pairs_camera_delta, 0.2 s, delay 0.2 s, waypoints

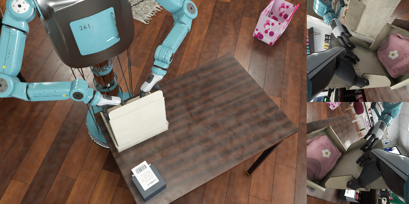R -155 66 1244, 22 80 56, 94 -33 9, 67, tips 15 6 125, 21 88 126, 4 87 125. L -3 -2 1281, 22 80 56, 82 -46 34, 67, tips 15 -6 125, 21 -88 126, 4 -88 125. Base. Camera 1334, -2 -52 -86

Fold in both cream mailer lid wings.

R: position x=+9 y=-3 z=+2 rotation rx=-0.4 ry=-1.0 rz=-0.4 grip=-14 thumb thumb_x=+1 thumb_y=+5 thumb_z=+0 index index_x=+0 index_y=+2 index_z=+0 middle middle_x=+0 middle_y=+2 middle_z=+0 | L: position x=-9 y=+5 z=-1 rotation rx=+0.5 ry=+0.6 rz=+0.8 grip=-14 thumb thumb_x=+2 thumb_y=-6 thumb_z=+0 index index_x=+0 index_y=-1 index_z=+0 middle middle_x=+0 middle_y=-1 middle_z=+0 | base forward=+0 left=+1 turn_left=+0.0
